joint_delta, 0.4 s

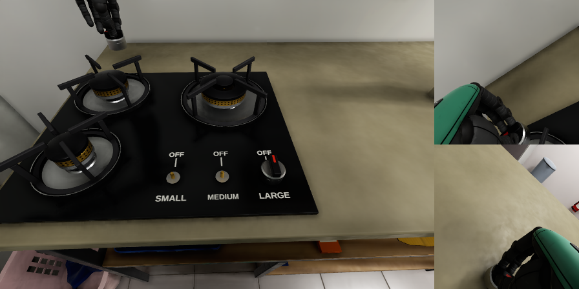R joints 137 59 -120 67 69 -88 89, 626 -561 37, 0 1 -100, 12 -99 -1, 7, tips 16 37 124, 21 59 126, 4 59 125, -12 53 122, -28 54 110. L joints 114 40 -68 83 62 -89 45, 691 205 131, 0 0 -100, -99 -13 0, 7, tips 15 -33 124, 21 -56 125, 4 -54 126, -12 -51 121, -27 -53 109. Torso joints 93. Base. Camera 238 -2 288, 64 -2 -77, -2 -100 1

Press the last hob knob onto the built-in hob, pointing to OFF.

R508496507491500488487493t502520492i499486495m500493497r500501500l500500500 L479536528592549512447493t499482494i499509496m501509496r500500500l500500500 B500500500
